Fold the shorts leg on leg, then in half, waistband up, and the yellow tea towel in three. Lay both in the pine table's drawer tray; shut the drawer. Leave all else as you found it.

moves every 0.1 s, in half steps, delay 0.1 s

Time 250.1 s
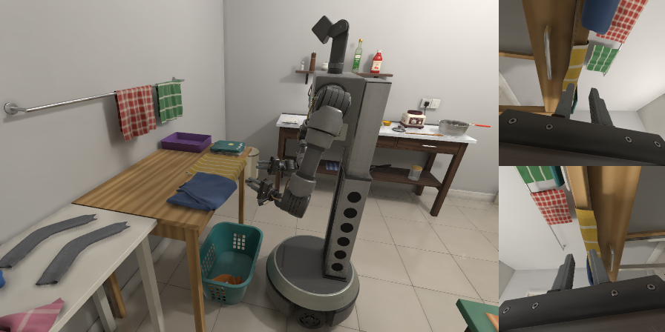C525 R515652587403485480484599504026e600620641 L503652535423484562517402496026e547625446

R490502501499502498540 L491500503499498496540
R480500503498506494500e501504496 L480500509498494494500e503502503
R463500504495510491500e502504493 L465500514499490490500e506504506
R453500505494512487500e495504491 L457500517497488486500e510506509
R448502509495512487500 L451500517497488484500e506504511
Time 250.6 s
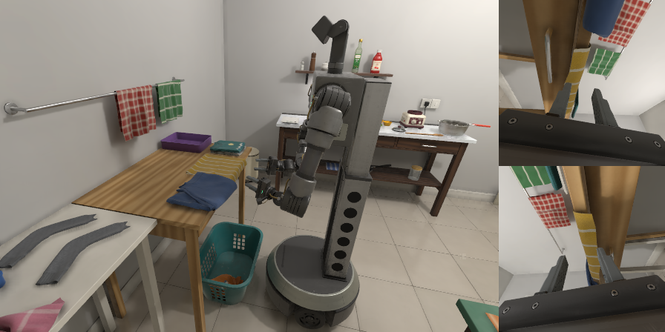C525 R512652588402488483487599503058e600620640 L499652536420488559513401497043e547626447

R449502511495512487500 L450500513497488486500
R448502514496510489500 L447500512498492488500
R450500513497504492500 L449500511499496492500
R450500513500502494500 L450500513498498494500
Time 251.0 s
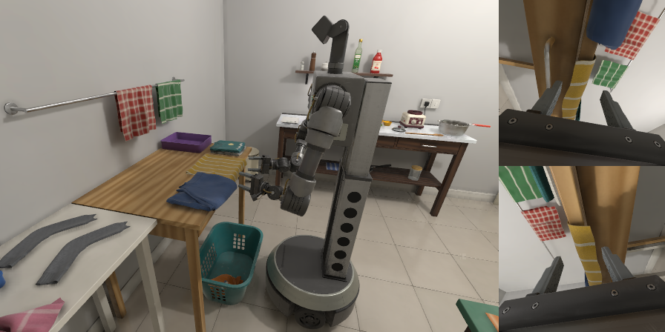C525 R501652590400496492496600500066e596621639 L489652539415496553504400499066e547626449

R453500512 L451502512
R459500510499500496500 L459500510499500496500
R471500508 L470502506
R484500503 L484500503
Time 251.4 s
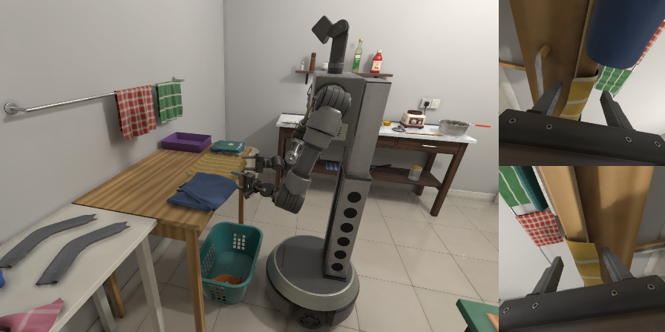C525 R492652592400499492499600500066e590620639 L479652542415499552501400500066e542625451

hold
R500500500
hold
hold
R500498500 L502496499
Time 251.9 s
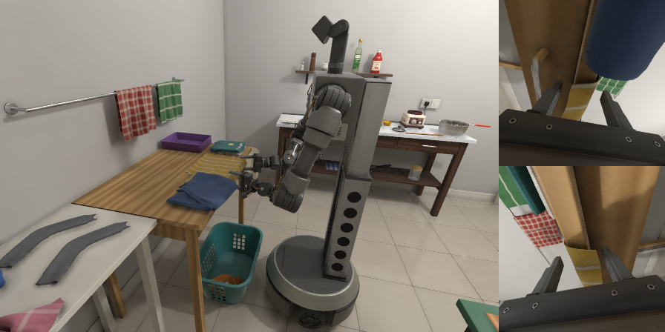C525 R490652593400499492499600500066e589620640 L477652542415500552500400500066e541625452

R502494499 L504492499
R504492499 L508488497
R504490499 L509486497
R508490497 L509486497
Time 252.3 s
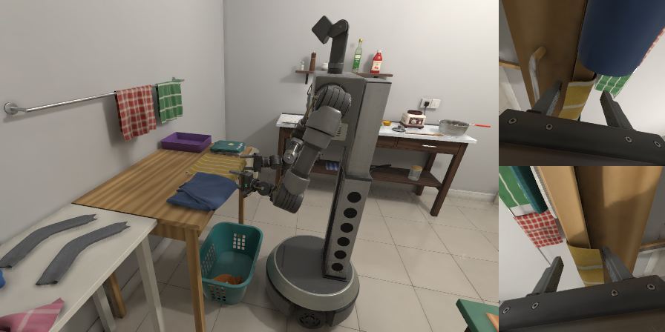C525 R490651593400499492499600500066e589619640 L478651542415500552500400500066e541624451

R510490499 L509488497
R514492497 L512492498
R516490497 L514494497
R520492495 L514496497
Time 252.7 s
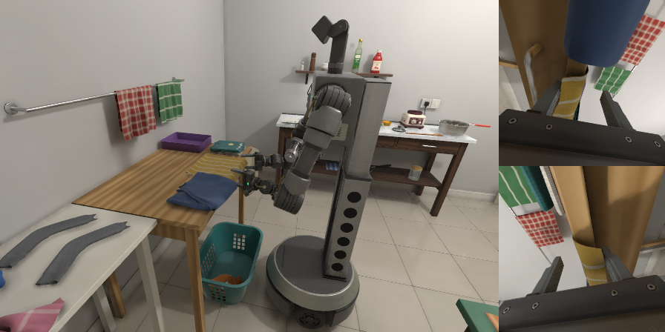C525 R492649592400499492500600500066e591619641 L480648541415500552500400500066e541624449

R518490496e504496507 L511494496
R513488495 L509490497
R508484497 L508486497
R506486498 L504486501
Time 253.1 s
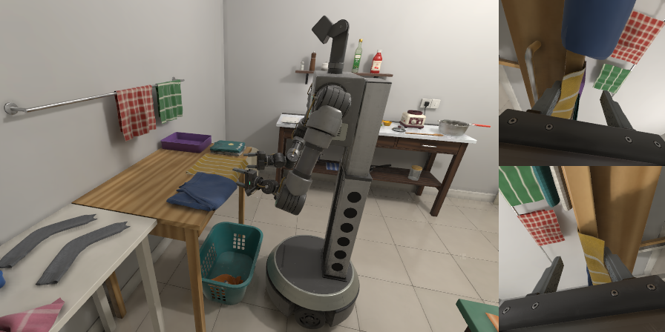C525 R495647591400499492499600500066e592618643 L483647541415500552500400500066e542624448

R504488499 L504488499e493498498
hold
hold
hold
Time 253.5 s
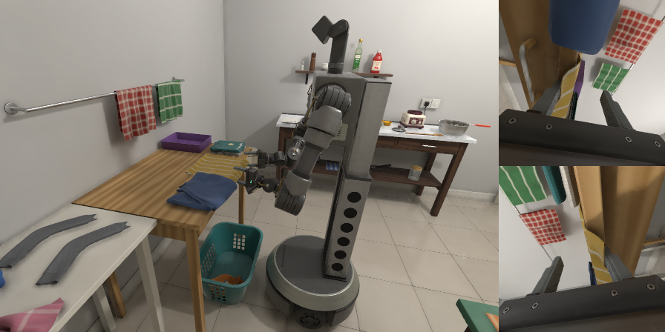C525 R496645591400500492500600500066e592618643 L484645541415500552500400500066e541624447

R500508500500500500460 L500508500500500500460
R502514499500500500460 L500514500500500500460
R502520499500500500460 L500520500500500500460
R500518500500500500460 L500518500500500500460
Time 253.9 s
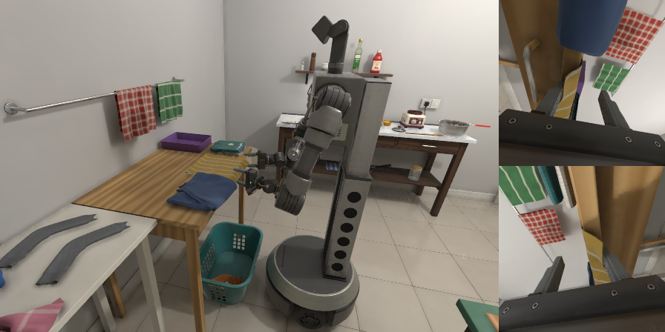C525 R496647591400499492499600500055e592618643 L483647540415500552500400500052e542624448

R500512500500500500460 L500514500500500500460
R500506500500500500467 L501506502500500500470
hold
R500500500
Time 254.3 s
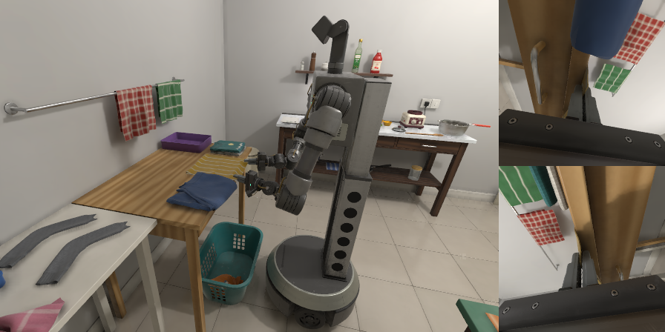C525 R496649591400499492499600500002e593619642 L483649541415500552500400500002e543625449

hold
hold
R500498500497498492500 L500498500499500492500
R500496500495498487500 L500496500497502486500
R502494499492496477500 L502494499496504476500
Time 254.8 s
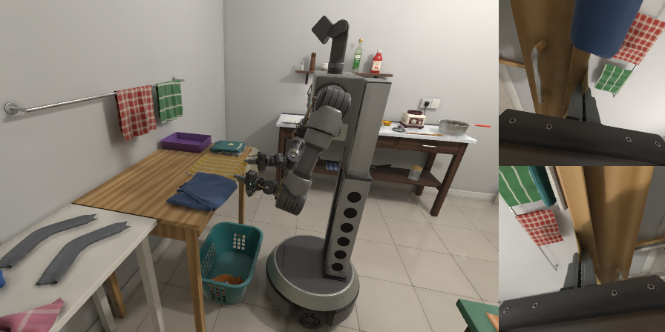C525 R496649591400502492502600499002e593619642 L483649541415503552497400501002e543625448

R504494499492494471500 L503494497494506470500
R506492498491494467500 L506492498495506466500
R508492497491494467500 L506492498495506466500e467478471
R509492497489494468500 L510492499495506466500e465476472
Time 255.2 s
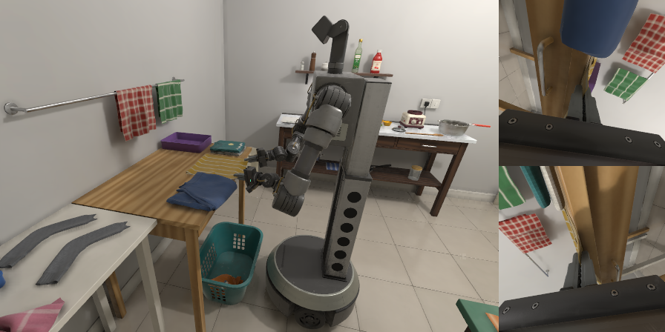C525 R497647591403521488522597494002e592614650 L484647540419522555477403504002e539622442

R509492497489494468500 L510492499493506467500
R511492496488494466500e476454546 L512492498493506467500
R513490495490492465500 L514490497495506466500
R516490497491492467500 L516490497495508466500
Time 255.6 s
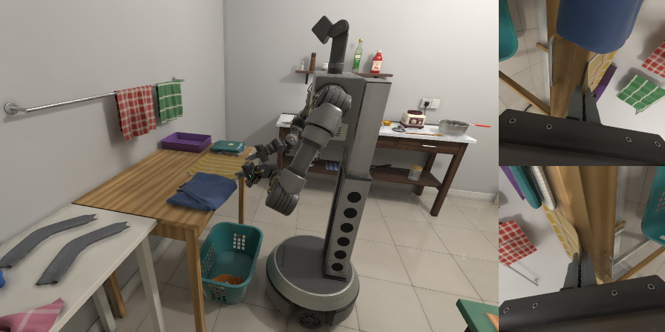C525 R499646590411541482544589488002e589607658 L487646540429542556455411510002e532617438

R518490496491494467500 L518490498494508464500
R520490495488496466500 L520490497494506464500
R523490494488496466500 L524490496494504464500
R529490492488496466500 L532490493495504466500
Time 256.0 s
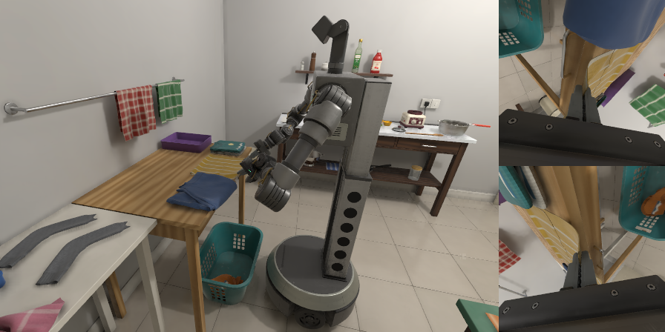C525 R502644589423559475563576484002e583596667 L490644540444559557436425515002e523609432

R537490490489496468500 L539490491495504466500e418426501
R547490488488496466500 L549490488494504464500e412420520
R554490486488496466500 L554492484492504465500e415422536
R557490487488498466500 L556492483492502465500
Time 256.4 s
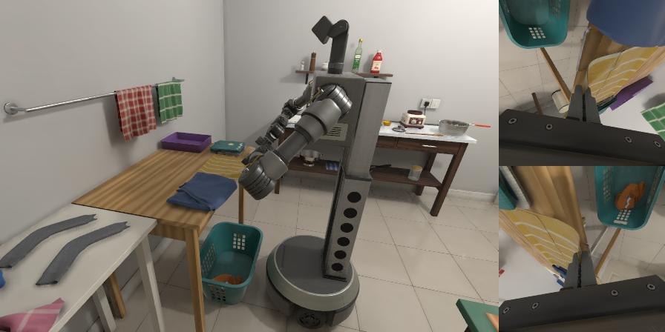C525 R509642587436570469577561481002e575584673 L497641538457570557423439518002e509596431

R557490487489498468500 L556494483493502467500
R549492488491498474500 L549494488494502470500
R537494490495498479500 L539496491494502477500
R523498492 L523498494
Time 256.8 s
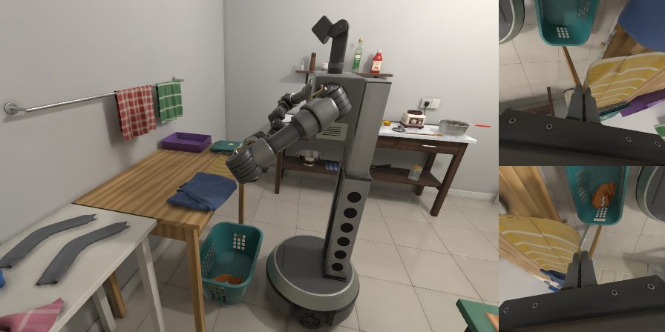C525 R521639585453580463588542478002e567574675 L508639535475580554411459521002e497585438

R508498497498498494500
R501500497
hold
hold
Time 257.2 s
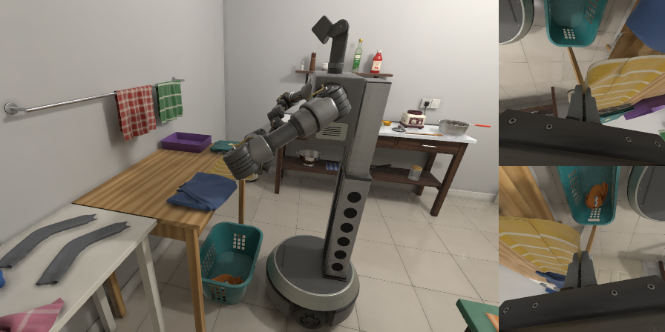C525 R522639585457582462590538479002e565572675 L510639534478582553410462522002e495582440

hold
R511500496498500494500 L512500498499500492500
R521498495497500486500 L521498495497500486500
R520490495495500479500 L518488496495500479500
R506478498493500475500e454450497 L506478498493500475500
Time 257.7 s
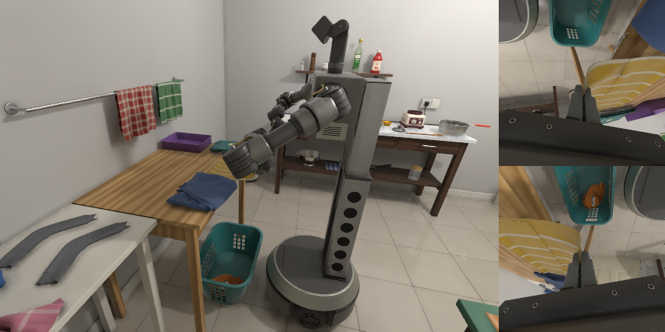C525 R524639584460583461591534478002e564571675 L512639534482583553408466522002e494581441

R491468503495500479500e454442497 L488470502493500479500
R477464508498500482500 L478464503494500483500
R471462508497500484500 L470462506497500484500
R467462509497500486500 L467462509497500484500
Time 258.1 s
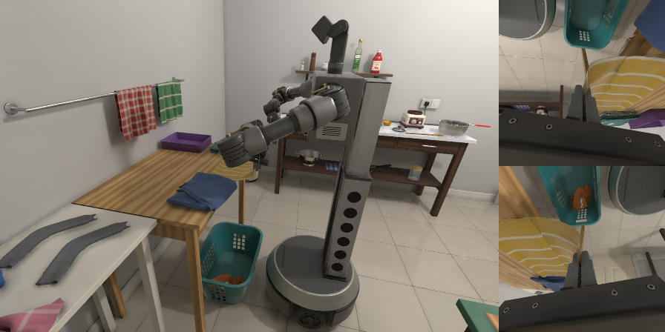C525 R523634584472586458595520477002e555561674 L511634534494587549405480523002e489572444

R467468507499500485500 L465468510495500487500
R463472509500500483500 L463470510491500486500
R461474509500500483500 L461474509491500486500
R460476512500500483500 L459476510491500486500
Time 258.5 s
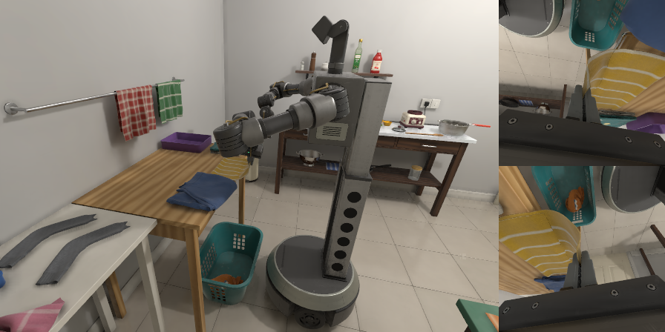C525 R517627586481588457597509477002e550553672 L504627536503589546403491523002e485563445

R457482510500500483500 L457482510491500486500
R455486509500500483500 L457486510492500484500
R455494509500500483500 L455494509492500484500
R455498511500500481500 L453500510492500484500
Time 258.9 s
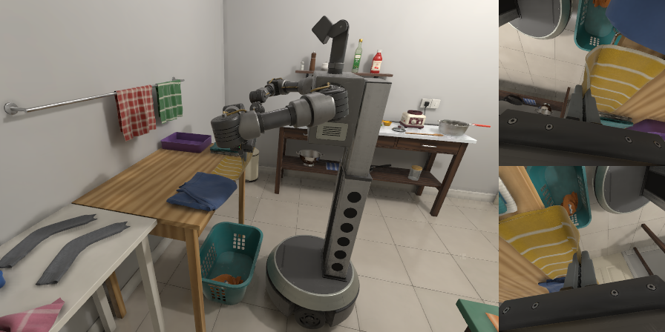C525 R508623588492590458597498477002e544548669 L496623538512590541403502523002e483557449

R455504511500500481500 L453504512492500484500
R455506511498500482500 L455506511492500484500
R455508511498500482500 L455508511492500484500
R455510511500500481500e459490459 L455510509492500482500e492472549
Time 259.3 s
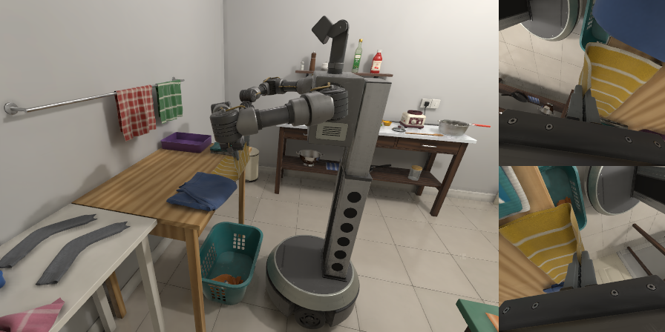C525 R499623590504590457596485477002e537546663 L486623540523590536404515523002e481555456

R455512509500500483500e457490455 L456514509492500484500e492466551
R456518509499500485500 L456518509495500487500
R460524507497500486500 L461524509496500489500
R465530508497500486500 L465530508494500487500
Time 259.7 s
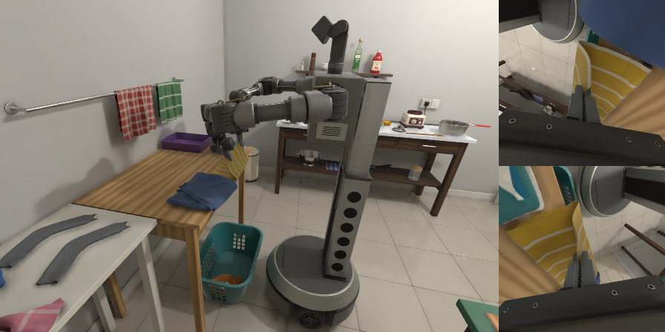C525 R490626592515589457594473478002e529545655 L477626542533589532406527522002e480550466

R467534507500500487500 L467534507494500487500
R468538507500500487500 L468538507496500489500e505502576
R471540508498500488500 L470538506496500489500e513500582
R473540507498500488500 L470540506497500491500
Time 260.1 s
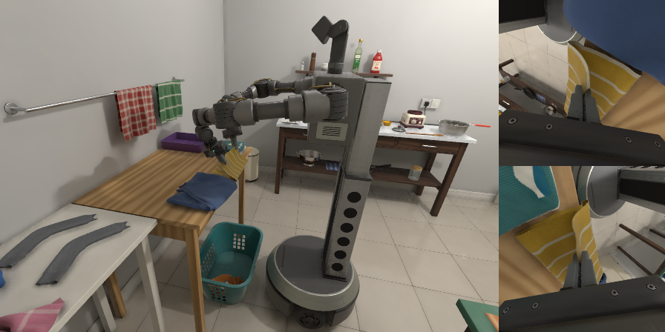C525 R482632594523586455591464478002e521548644 L470633543542586529409536522002e481551480

R473540507499500490500 L472542505497500491500
R475540507499500490500 L475542507497500491500
R480536505499500492500 L477532508498498494500
R486524503 L485522505499500496500
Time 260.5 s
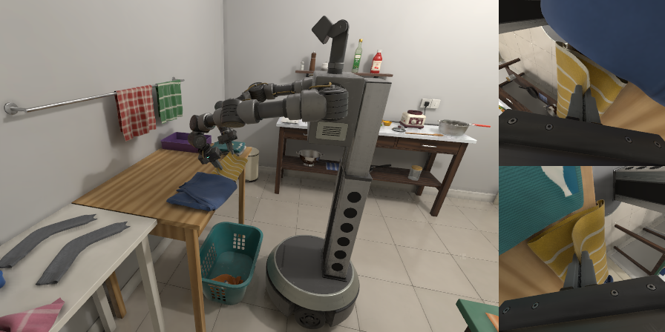C525 R477641595530583454588457479002e514553627 L465641544548583527412544521002e487556500

R492510501
R497502499500500500500 L499504498499500498500
hold
hold
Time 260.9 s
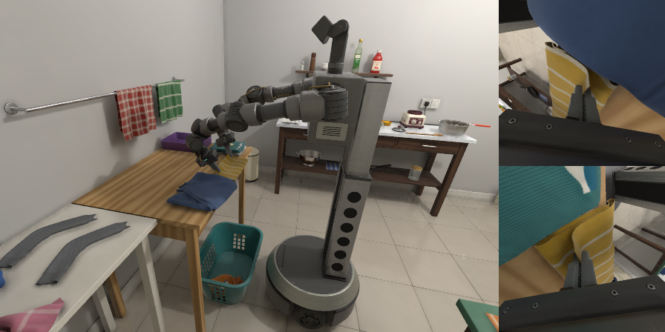C525 R475644595532583454587455479002e512556618 L463644545549583527413545521002e490560506

hold
R502500499499500498528 L500500500500500500528
hold
R500500500500500500500 L502500499
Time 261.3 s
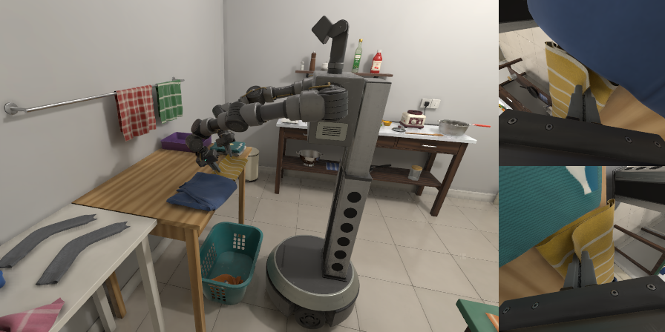C525 R475644595532583454587455479002e512556618 L463644545550583527413545521002e490560506

hold
hold
hold
hold
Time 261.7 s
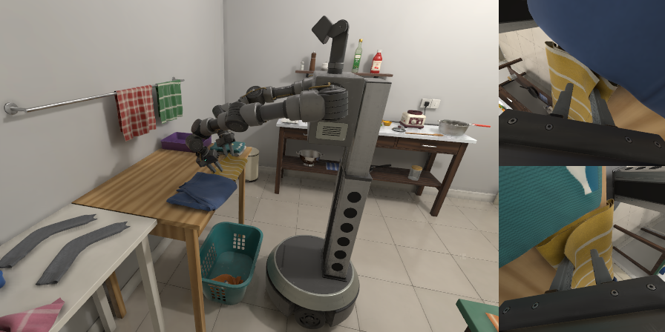C525 R475644595532583454587455479030e512556618 L463644545550583527413545521030e490560506

hold
R495482510 L490482495
R490466520501500502500 L479466488501500502500e483466481
R491456524503500509500e511458557 L480458484502498512500e463438443
R498454520505500521500e531452610 L488456483505500521500e449428399
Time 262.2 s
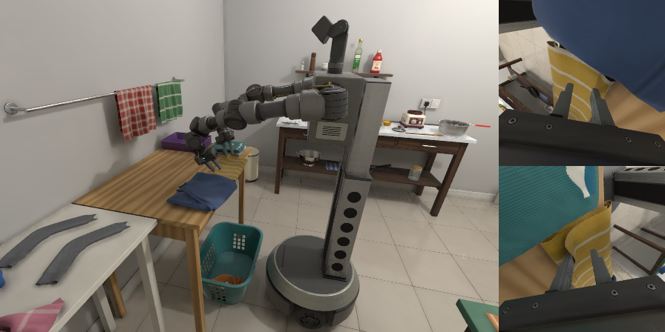C525 R474640598531583454587456479030e512554618 L460640544549583527413544521030e489557504

R503456514506500530500e550460635 L494452483507502525500e457438381
R506460506506500536500 L497452480508502523500e471460383
R518470492507500538500 L505458471506500519500e482476386
R533474480505500539500 L515464463508500516500e488482386
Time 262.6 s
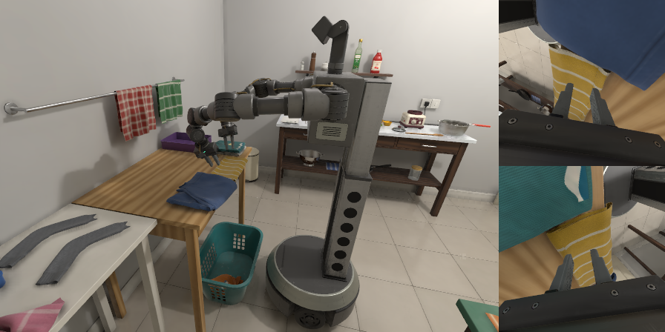C525 R474633600516589457594473478030e520547642 L459632541536588530407530522030e481545483

R548476469505498539500e574512587 L524464458508500516500e493484386
R563478462504498537500 L533468455507500514500
R572482456504500537500 L539472453506500513500
R574484456504500537500 L539474453506500513500
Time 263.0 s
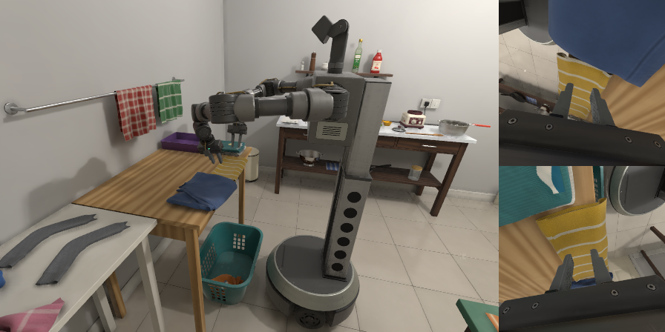C525 R485627594489591461597503477030e534548660 L464624531524591535404517523030e479542460

R570488453504498537500 L535478454507500514500
R562492453504498537500 L533482455507500514500
R552496455505498539500 L530486458506500513500
R541500459507500538500 L523488462506500511500
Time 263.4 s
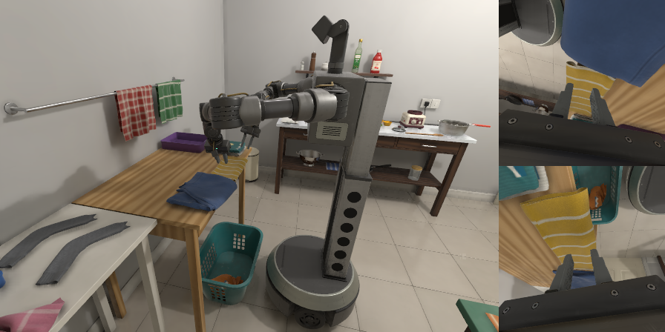C525 R497625586468587463594525478030e543552667 L470620523516591538403507523030e483541442

R532508457506498536500 L518490466504500507500
R526516453506498536500e503570478 L517492469504500507500
R525522456507498532500 L516494473504500505500
R517518464505500526500 L512496479504500505500
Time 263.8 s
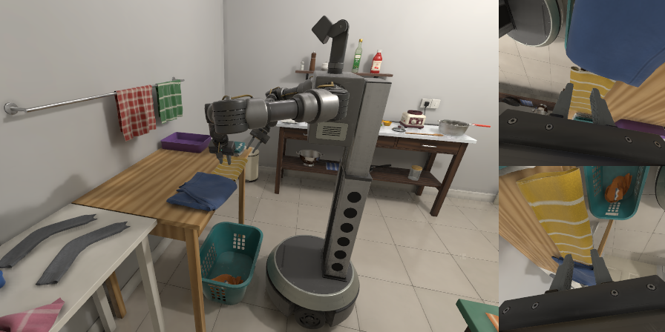C525 R505627576445576467583552481030e544563665 L475618516509590542403499523030e487541430

R512516473503500520500 L507496485
R510516473503500516500 L507498489501500502500
R510516473503498516500 L505496490501500502500
R509512470501498516500 L505498490503502503500
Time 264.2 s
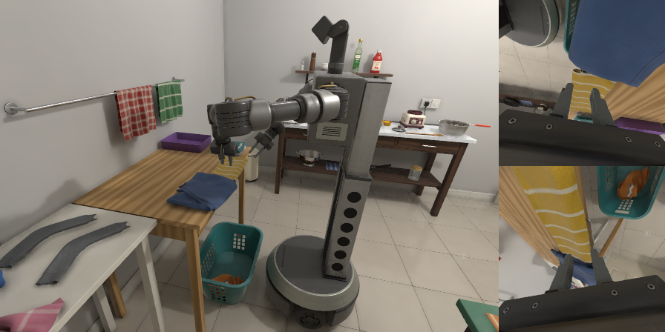C525 R507630570435569468576563482030e553582662 L477617513507590543403496523030e489541425

R508514480503500514500 L505498490
R506512485503500514500 L507498489501500504500
R501512489503500514500e597578444 L505496490e506492487
R499516490503502514500e628590399 L503498490501500502500e506492487
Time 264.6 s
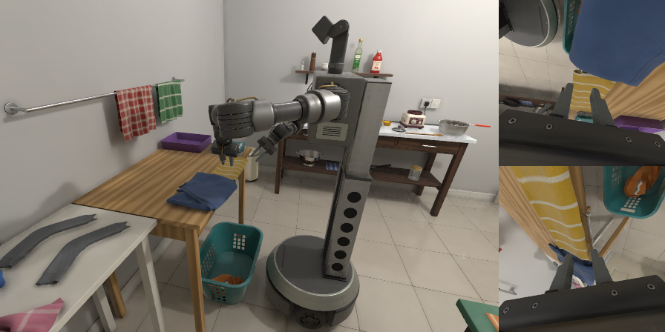C525 R510634565430564469570569484030e580609653 L478617510505589545403494523030e491541422

R498516488503502516500 L501498491503500501500
R506528481505502520500 L507500485503500503500
R505536466507500532500 L514496478504500507500
R503546461509500537500 L514496474504500507500
